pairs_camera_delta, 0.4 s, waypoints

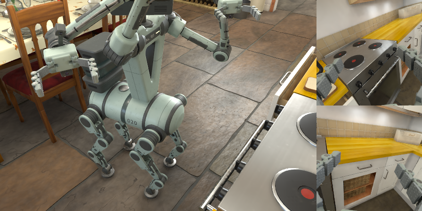R -211 -45 608, 37 61 -70, -93 27 -25, 116. L 300 -309 926, 12 65 -75, -99 11 -7, 116. Camera 1456, 0 -80 -60

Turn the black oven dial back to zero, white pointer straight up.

R: position x=+13 y=+10 z=+5 rotation rx=+2.0 ry=+1.0 rz=-3.0 grip=-40
